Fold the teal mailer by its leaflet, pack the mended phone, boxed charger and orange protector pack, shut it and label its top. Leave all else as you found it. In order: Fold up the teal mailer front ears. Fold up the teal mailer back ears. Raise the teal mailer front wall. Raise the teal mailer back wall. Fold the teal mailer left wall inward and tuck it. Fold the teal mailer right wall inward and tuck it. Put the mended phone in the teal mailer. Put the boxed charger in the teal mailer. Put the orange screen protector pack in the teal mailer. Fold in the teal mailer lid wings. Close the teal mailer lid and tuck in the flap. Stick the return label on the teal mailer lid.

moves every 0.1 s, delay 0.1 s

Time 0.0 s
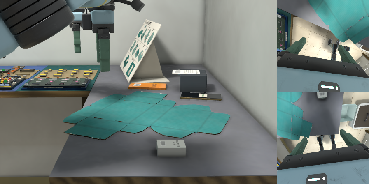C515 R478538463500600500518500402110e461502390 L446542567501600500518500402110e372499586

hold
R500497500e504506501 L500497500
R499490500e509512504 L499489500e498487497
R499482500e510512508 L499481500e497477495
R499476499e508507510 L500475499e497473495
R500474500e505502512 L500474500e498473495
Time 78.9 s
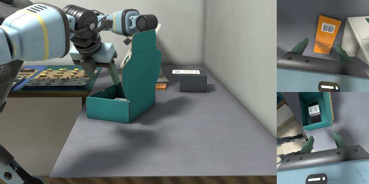C515 R477555500522577559593502463061e411525414 L508578632500600500512500599093e443526672

R524497498507501498497
R512498499504500499500
R504499500501500499497
hold
R500501501500500500497
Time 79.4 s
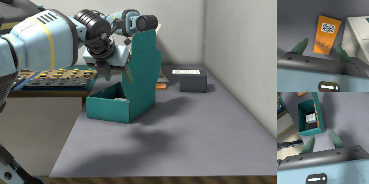C515 R486554499525571566593502462055e413529415 L508579632500600500512500599093e443526672

hold
R500500500500500500497
hold
R500500500500500500497
hold
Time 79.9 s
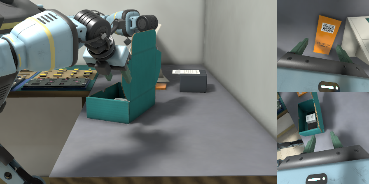C515 R486554499525571566593502462046e413529415 L509579632500600500512500599093e443526672

R500500500500500500497
hold
R500500500500500500497
hold
R500500500500500500497
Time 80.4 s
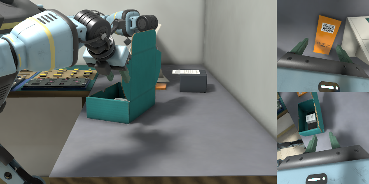C515 R486554499525571566593503463040e413529415 L509579632500600500512500599093e443526672

hold
R500500500500500500497 L500502501
L502510503
L504518505
L504524505
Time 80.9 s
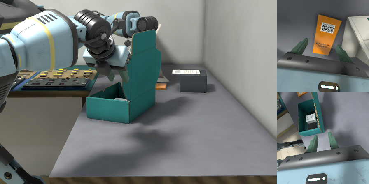C515 R486554499525571566593502463034e413529415 L509581633500600500512500599093e443527672

L502526504
L501522502
R499500500500500500497 L500515500
L500507500
L500502500
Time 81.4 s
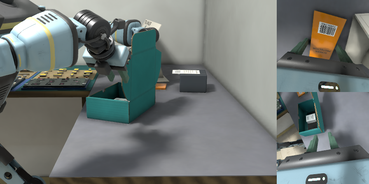C515 R486554499525571566593503462034e413529415 L510592634500600500512500599093e444531672

hold
L500500500500500500497
hold
L500500500500500500497
hold
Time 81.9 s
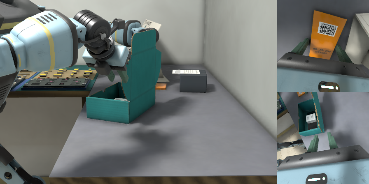C515 R486554499525571566593503463031e413529415 L510592635500600500512500599088e444531672

L500500500500500500497
hold
L500500500500500500497
hold
L500500500500500500497
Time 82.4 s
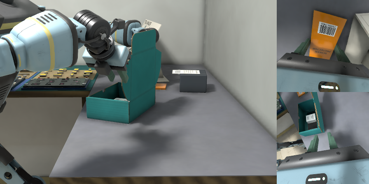C515 R486554499525571566593503463031e413529415 L510592635500600500512500599082e444531672

hold
hold
hold
L500490498
L499479495
L497470486500496500500
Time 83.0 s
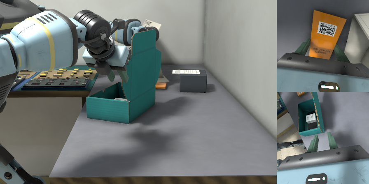C515 R486554499525571566593503463031e413529415 L510588634500600500512500599079e444530672

L494467477500491500500
L490472464500485500500e511490491
L486481455500480500500e515491487
Re500497500 L485486451500478500500
L485487450500477500500
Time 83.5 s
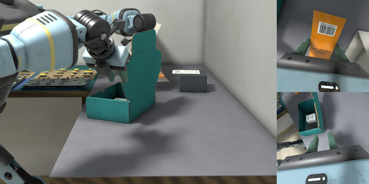C515 R486554499525571566593503463031e413530415 L505576616500600500487500599079e448526669

L485489450500477500500
L484491450500477500500
L484491450499476500500
L484493449499476500500
L484496449499477500500
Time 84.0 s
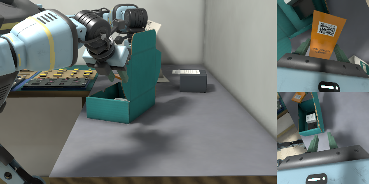C515 R486554499525571566593503463031e413529415 L497570589500600500446500584079e458524657

L484498449500477500500e520496465
L484500449500476500500e519495462
L485500449499477500500e517496460
L485500453499479500500e514498462
L487500459499481500500e511497464
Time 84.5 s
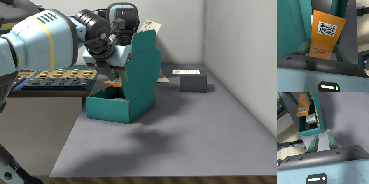C515 R486554499525571566593502463031e413529415 L489569561500600500416500554079e469522637

L491500470499486500500
L494500481500491500500
L497500492
hold
L500500500499500500500
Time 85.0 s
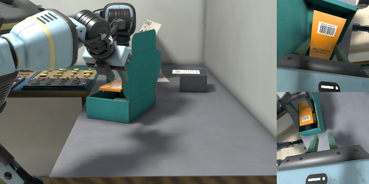C515 R486554499525571566593503463031e413529415 L485570550500600501407500538079e473521625

hold
L500502500
L500509500
L500518500
L500525500
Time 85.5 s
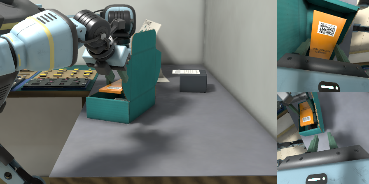C515 R486554499525571566593503463031e413529415 L485574550500600500407500538079e473523625

L500527500
L500522500
L500515500
L500507500
hold
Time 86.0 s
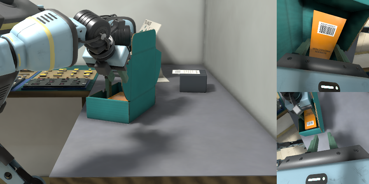C515 R486554499525571566593503463031e413529415 L485583550500600500407500538079e473529625

hold
L500501500
L500502500
hold
hold
L500502500500500500513
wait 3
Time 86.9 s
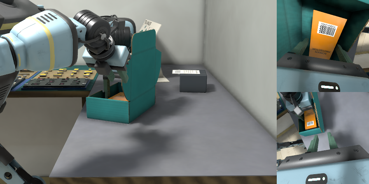C515 R486554499525571566593503463031e413529415 L485584550500600500407500538092e473529625

L500498500
L500490500
L501480501500500500497e500487501
L504471507498500501500e498484509
L508467515495500503491e495486519
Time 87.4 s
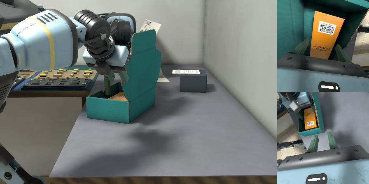C515 R486554499525571566593503463031e413529415 L485578550500600499407500538089e473527625

L514473526491500504500
L520482536488500506491
L522487541487500507500
L522487541487500507491
L522486540486499506500
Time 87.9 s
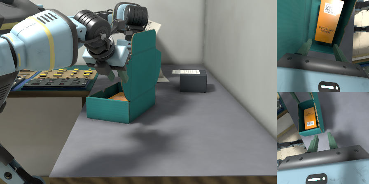C515 R486554499525571566593503463031e413529415 L494566567491597480407499538064e466525643

L522486541486499506491e481503531
L522486541486500507500e484500524
L523486538486500507489
L527487529485500507500
L530488517485500508493
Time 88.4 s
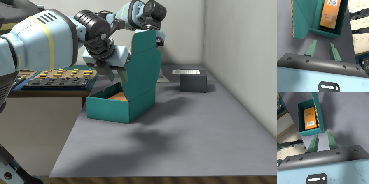C515 R486554499525571566593503462031e413529415 L507558589480586454407498537042e458527658

L531490499486500507500
L528493484488500506497
L521497482492500504500
L514498487495499502500
R500500500 L507499494497499501500
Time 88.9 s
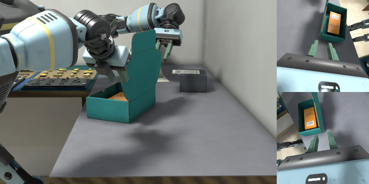C515 R486554499525571566593503462031e413529415 L521554586472572436408497538032e465529647

L502500498
hold
L500500500501500500500
L500500500
R500500501500501500497 L499500499500500500497
R501499506500502500500 L497499494
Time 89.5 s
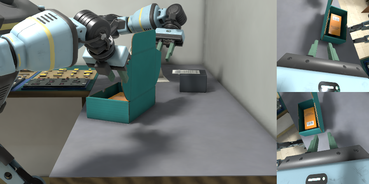C515 R486554499525571566593503463031e413529415 L522553585471571435407497538032e466530644

R502499512500503500500 L495499488500501499497
R505500518 L493499483
R508500519499501500496 L492500481e500499500
R508500517 L493500483
R506500513500500499476 L495500487499499500474
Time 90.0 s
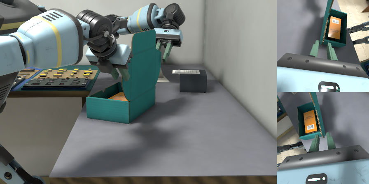C515 R489554507527571565591502459024e419528420 L519553577471571436408498539026e466530644

R504500507 L497500493
L499499498500500500500
hold
R500500500500501500500 L499500499500500500500
R499500501500504500500 L498500499500497500500
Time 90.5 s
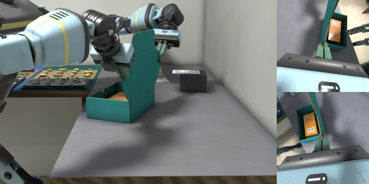C515 R490554509527571565591502459002e420528421 L518553575472571435407498538002e466530644

R498500501499508500500 L496499500500492500500
R496500503499514499500e494489495 L494499500500486499500
R495500504499519499500 L493499501500482499500
R494500505499522500500 L492500500500478499500
R494501506499524500500 L491500500500475499500
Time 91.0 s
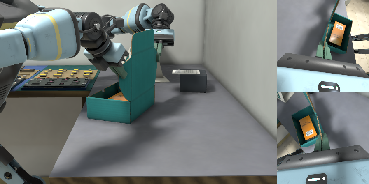C515 R488554511543570557579501439002e417525419 L516553576489571430401500515002e460531654

R493501507499526500500 L490500499500473499500e476494530
R493501508499527500500 L489499499501473500500
R494501508499527500500 L490499498501473500500
R496501509498527500500 L491500497500472499500
R497501509498527500500e529489532 L491500496500472499500
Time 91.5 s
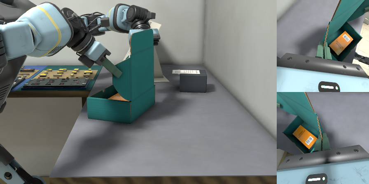C515 R484554514566569529541500409002e423521423 L511553575526570433406501465002e448529668

R497501509499527500500 L491500496500473500500
R497501509499526500500 L492499495500474500500
R498502509499525500500 L493500494499475500500
R499501508499523500500 L494499494499477499500
R499501507499519500500e516494532 L495498495499480499500
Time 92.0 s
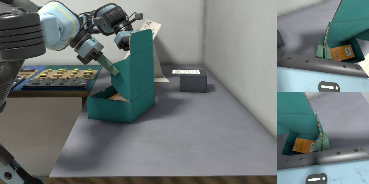C515 R483554519573568495493500400002e437517443 L506554573556569453435501424002e447527670

R499501503499508500500e507496516 L498498497499491500500
R499501499499496501512 L501499500500504500512e498499502
R500502494498484501500 L503501503501517500500e489497510
R500501491498475501512 L505499506502525500506
R500501491499475501500 L505500505501525500500
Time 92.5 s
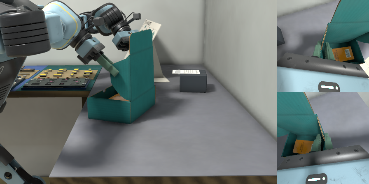C515 R483554519573568496496499400015e439516446 L506554573554568451432502426015e448526669

R500501492500478501500 L505501505501522500500
R496500490499478501500 L504501511501522500500
R489500485499476501506 L503502519501525501506
R483500480500474501500e457503458 L502501526501526500500
R481501478500474501506e454502461 L502500528501526500506
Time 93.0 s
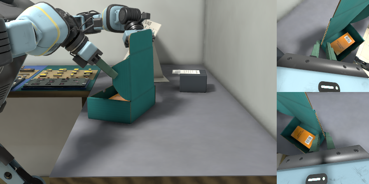C515 R480554513567569527540497408021e425519426 L509554580528569434407502462021e443527673

R492500483499474500500e464500473 L506499516501526500500
R506499490499474500505e480497487 L511500502500527500505
R515500493499474501500e493498496 L514502494501527500500
R517499493500474500500e500502500 L515501493501526499500
R514499494500477500503 L513500493501523499503
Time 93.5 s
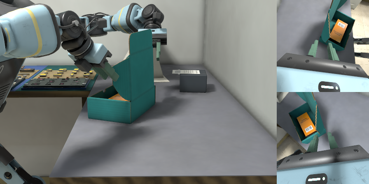C515 R481554505546570554578497437032e409519413 L514553585494570429401503510032e451529665

R510500495499480500500 L511501495501519500500
R507498498499485500500 L509498497500514500500
R504500499500490500500 L505500498500509500500
R502500499500495500500 L502500499
L501500500501501499500
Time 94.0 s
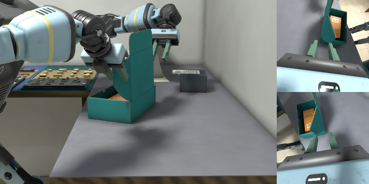C515 R485554503529571564592497461035e413523415 L518553583475570433407503538035e463529650

hold
L500500500500500500500
hold
R502500505500499500500 L497501497500499500500
R506500512500498500500 L491500490500498500500
R507501518500498500500 L488500486500498500500
